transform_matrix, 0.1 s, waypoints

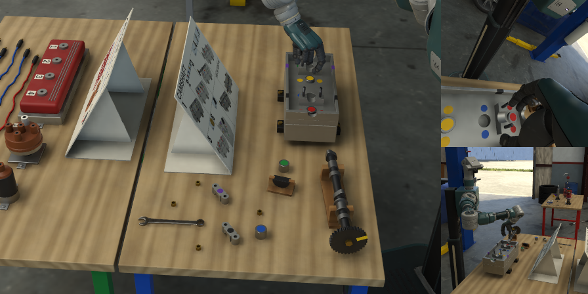R 347 -290 215, 0 -1 -100, -59 81 0, 45, tips 15 17 124, 23 77 126, 6 77 126, -10 40 66, -21 39 60. Base. Camera 1044 1258 1308, -21 -74 -64, -96 27 0
matrix: -0.805 -0.593 -0.003 0.347 -0.593 0.805 -0.008 -0.290 0.007 -0.005 -1.000 0.215; gripper: 0.045; thumb: 0.015 0.017 0.124; index: 0.023 0.077 0.126; middle: 0.006 0.077 0.126; ring: -0.010 0.040 0.066; little: -0.021 0.039 0.060
base: 0.000 0.000 0.000

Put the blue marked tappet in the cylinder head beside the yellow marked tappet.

matrix: -0.942 -0.335 0.004 0.404 -0.335 0.942 -0.004 -0.202 -0.003 -0.005 -1.000 0.195; middle: 0.006 0.077 0.125
